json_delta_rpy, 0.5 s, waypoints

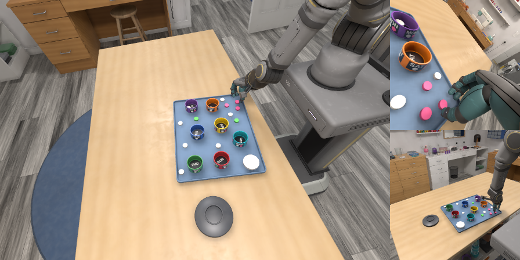R 333 -84 37, 0 0 -100, 23 -97 0, 24, tips 12 21 105, 20 58 105, 5 58 105. Base. Camera 597 437 606, -8 -58 -81, -97 23 -6

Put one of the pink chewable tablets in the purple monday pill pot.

{"arm": {"position": {"x": -0.1, "y": -1.2, "z": -23.5}, "rotation": {"roll": 0.1, "pitch": -0.1, "yaw": 0.0}, "grip": 0.17, "thumb": {"thumb_x": 0.0, "thumb_y": 6.4, "thumb_z": -0.7}, "index": {"index_x": 0.0, "index_y": -4.9, "index_z": 0.0}, "middle": {"middle_x": 0.0, "middle_y": -4.9, "middle_z": 0.0}}, "base": {"forward": -0.2, "left": 0.2, "turn_left": 0.0}}
